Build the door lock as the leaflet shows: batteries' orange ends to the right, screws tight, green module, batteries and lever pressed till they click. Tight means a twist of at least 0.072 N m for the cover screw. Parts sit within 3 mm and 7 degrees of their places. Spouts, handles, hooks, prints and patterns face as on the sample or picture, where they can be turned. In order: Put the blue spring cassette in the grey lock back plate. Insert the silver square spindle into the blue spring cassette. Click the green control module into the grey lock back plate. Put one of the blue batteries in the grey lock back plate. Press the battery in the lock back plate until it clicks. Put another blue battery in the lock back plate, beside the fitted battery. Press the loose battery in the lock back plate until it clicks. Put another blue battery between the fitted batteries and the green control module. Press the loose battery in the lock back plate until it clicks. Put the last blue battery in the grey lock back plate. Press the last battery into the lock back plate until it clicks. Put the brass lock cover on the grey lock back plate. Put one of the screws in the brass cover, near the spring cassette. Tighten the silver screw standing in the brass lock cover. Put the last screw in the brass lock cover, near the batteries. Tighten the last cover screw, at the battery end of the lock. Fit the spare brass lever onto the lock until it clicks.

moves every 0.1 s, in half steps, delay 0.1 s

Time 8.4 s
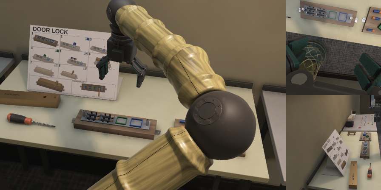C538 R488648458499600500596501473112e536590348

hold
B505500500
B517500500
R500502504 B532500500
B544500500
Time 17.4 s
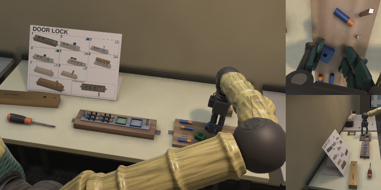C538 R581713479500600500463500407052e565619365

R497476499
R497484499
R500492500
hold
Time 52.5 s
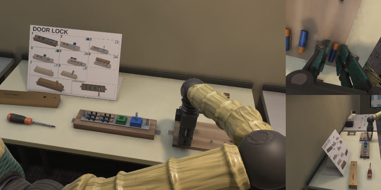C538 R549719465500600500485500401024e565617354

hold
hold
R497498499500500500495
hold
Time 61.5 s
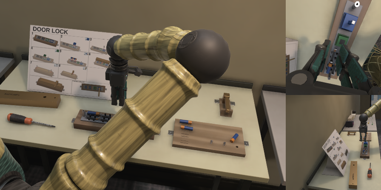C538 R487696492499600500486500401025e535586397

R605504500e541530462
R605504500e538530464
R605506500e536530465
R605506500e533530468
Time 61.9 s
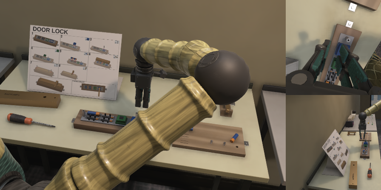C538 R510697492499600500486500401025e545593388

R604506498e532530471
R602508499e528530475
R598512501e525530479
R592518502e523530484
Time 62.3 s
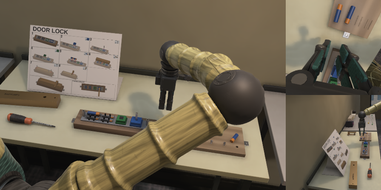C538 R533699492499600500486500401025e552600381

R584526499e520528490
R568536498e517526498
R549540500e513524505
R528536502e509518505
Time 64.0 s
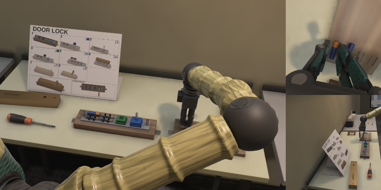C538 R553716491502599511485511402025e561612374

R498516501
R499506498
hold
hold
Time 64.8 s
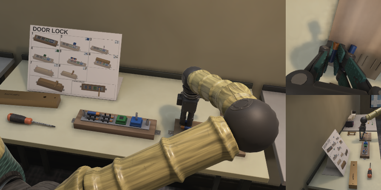C538 R553719491502599512485512402013e562614374

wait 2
R497484499
R493466499
R479446499e494482487
R462436499e489476487
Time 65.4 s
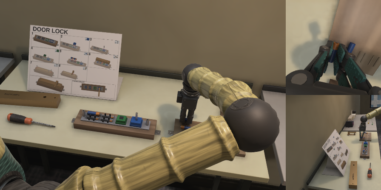C538 R552714491502599512485512402013e561612373

R441440498e483468493
R422448496e479464499
R409460496e477462507
R403470497e474462515
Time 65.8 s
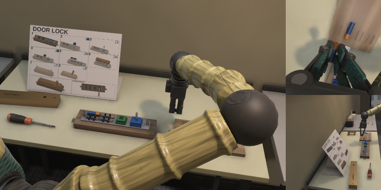C538 R538702491502599512485513402013e558606371

R398480496e472462520
R395484496e471464523
R393486495e468464527
R393488495e464464531
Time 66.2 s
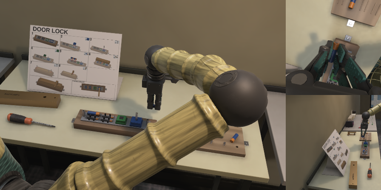C538 R516697490503599512485512402013e551597376

R394490496e461462535
R394490496e459462535
R394488496e458464536
R395492496e454466538
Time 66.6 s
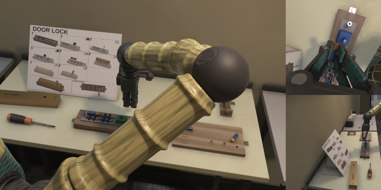C538 R492695488503599512485512402013e542588383

R398496497e451468542
R400504496e450470544
R407516497e452476548
R417526498e453482550
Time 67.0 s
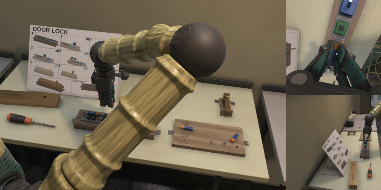C538 R470695487503599512485512402013e531580393

R435538499e459490549
R455544500e470498544
R476540501e484504535
R491532500e492506524
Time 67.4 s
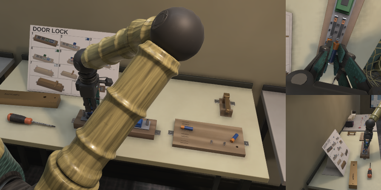C538 R458703487502599511485512402013e521577404

R497522499e497504513
R499516498e497504508
Re500502504
R498502501
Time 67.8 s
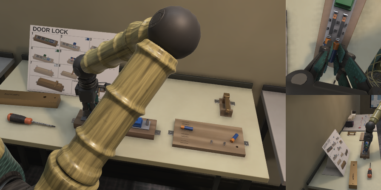C538 R457708487502599512485512402013e520578408

hold
hold
hold
R500504500
R500508500502498499500
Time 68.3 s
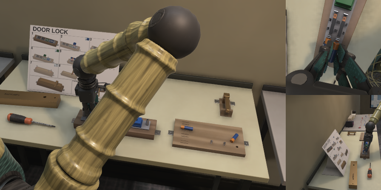C538 R457708487502599512485512402013e520578408

R500510500
R499510498
R499512498
R500510500
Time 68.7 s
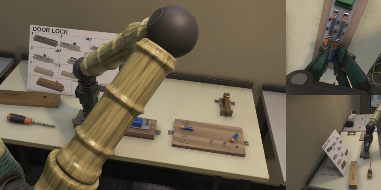C538 R457711487502599512486513402013e519578409

R498506501
R500498500
hold
hold
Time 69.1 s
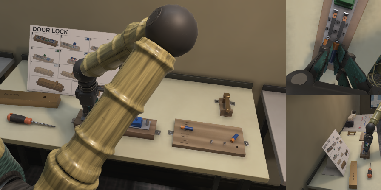C538 R457711487502599512486512402013e518578410

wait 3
R498498501500500500510
R498498501500500500505
hold
hold
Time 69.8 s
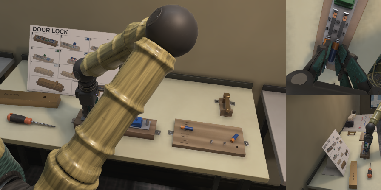C538 R457711487502599512486512402024e518578410

R500502500
hold
hold
hold
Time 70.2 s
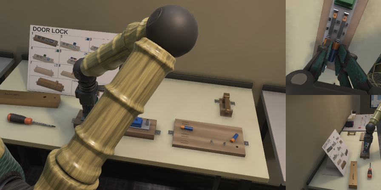C538 R457711487502599512486513402018e518578410

R500498500498500501500
R500492500494500501500
R499486503489500501500
R499488503487500502500
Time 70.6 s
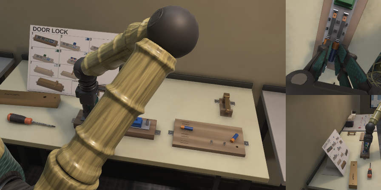C538 R457710487501599510486510402018e519579410

R498490501487500502500
R500494500489500501500
R498494501494500501500
hold
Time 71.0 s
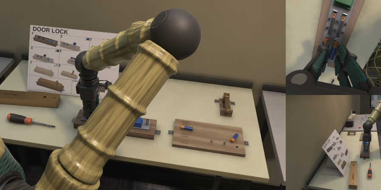C538 R457708487500600501486501401018e521581411

hold
R500500500500500500481
hold
hold
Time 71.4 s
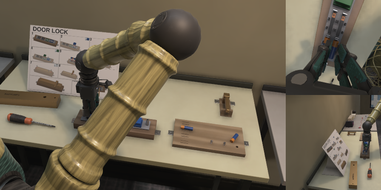C538 R457708487500600500486500401015e521581411

hold
hold
R500508500
R500518500e503508510
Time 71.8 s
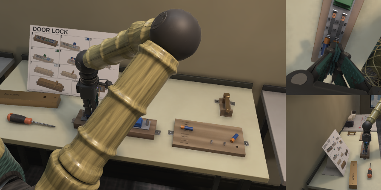C538 R457708487500600500486500401000e521581411

R500522500e502510513
R500520500e499508512
R500522500e497506512
R500522500e497506513
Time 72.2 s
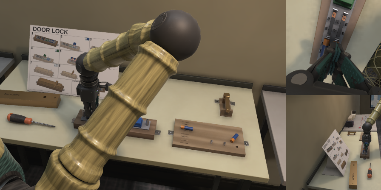C538 R457711487500600501486501401000e521583413

R500524500e495506513
Re495506512
hold
hold
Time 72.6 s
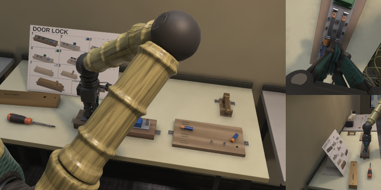C538 R457711487500600501486501401000e521583413

R500508500
R502488499
R511462499e510492475
R521438498e524490457
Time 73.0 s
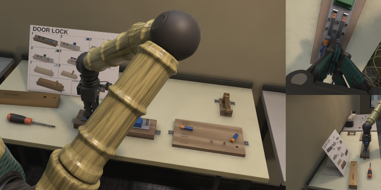C538 R458709487500600500486500401000e521582412

R545440496500502500500e534496446
R567454496500502500525e543504441
R586468498e551514441
R596480495e552520443
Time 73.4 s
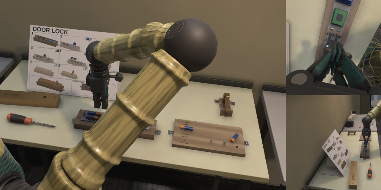C538 R469697487500600501485501401010e528582401

R602492495499502498500e550526447
R603498496e547530450
R605504495499502498500e546530453
R606506495499502498500e542530455
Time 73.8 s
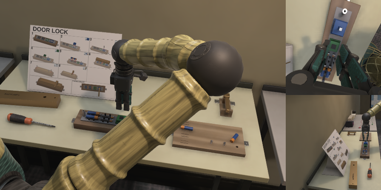C538 R492696486500600501484501401025e540588388

R605506495499502498500e539532456
R604508494499502498500e538534459
R605506495e534532461
R605506495499502498500e530532465
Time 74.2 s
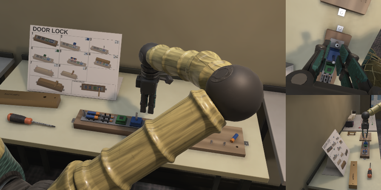C538 R515697484499600500483500402025e550596378

R605508495e527532469
R601512497501502497500e524530472
R594518496501502497500e523530478
R587526495499502498500e522530485
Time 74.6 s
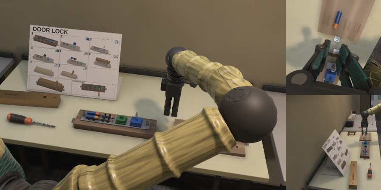C538 R538699484499600501481501402025e556603371

R570534497e517528494
R551540500e513524500
R530538498501502497500
R513530500
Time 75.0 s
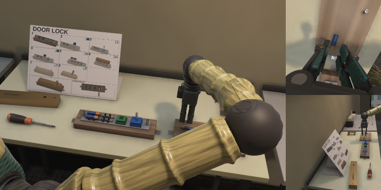C538 R552707483500600500480500402025e561610369

R503520501
R500514500500500500500
hold
hold
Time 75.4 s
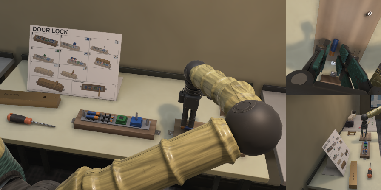C538 R553712483500600500480500402025e561611370

R498498501
hold
hold
hold
R499512498
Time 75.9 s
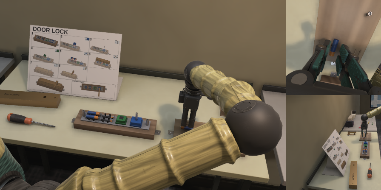C538 R553712483500600501480501402025e561611370

R497524499
R498526501
R500522500e504510507
R499516498e504510505
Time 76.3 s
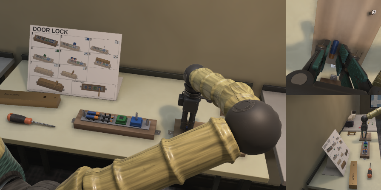C538 R553716483500600500480500402025e561612371

R498512501e503506505
R498506501e500504504
Re500502500
hold
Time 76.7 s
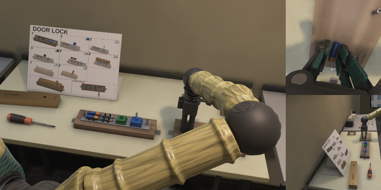C538 R553719483500600500480500402025e562614372

R498498501500500500484
hold
hold
R499498498
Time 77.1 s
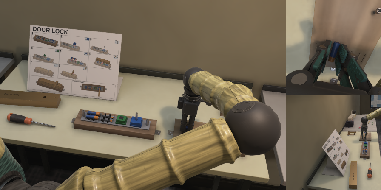C538 R553719483500600500480500402013e562614372

hold
hold
hold
R494490501499494498500
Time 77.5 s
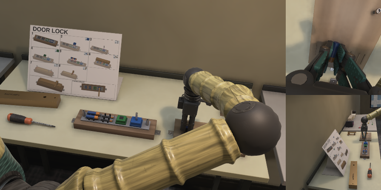C538 R553719483500600500480500402013e562614372

R487480502499488498500
R472474502500472500500e499498498
R457474503498454501500e502502499
R445474505498438501500e499500503
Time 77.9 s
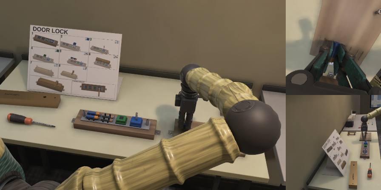C538 R549715483500600500496500400013e562613372

R436472507500430500500e496496506
R432470507500426500500e495496509
R432468507500424500500e495496513
R432472507498424501500e496496515
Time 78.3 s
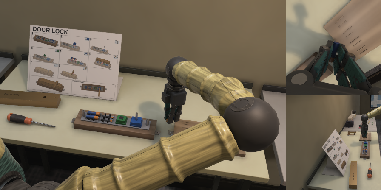C538 R535709484501600500548500412013e561612373

R432472507498424501500e495496516
R432472507498424501500e494496519
R432470507500424500500e494494519
R430470507501424502500e492492520
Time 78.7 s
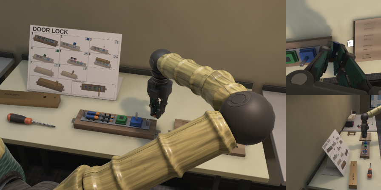C538 R520702486501600500589499454013e560611377

R432472507499424503500e491494522
R432474507498424501500e491496527
R432474507500424500500e489494528
R432476507500424500500e489494528
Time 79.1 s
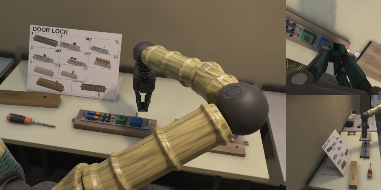C538 R505696487500600500599500511013e557609382

R432480507500424500500e489496532
R432484507498424501500e488498535
R432490507498424501500e486498536
R432500507500424500500e486502540
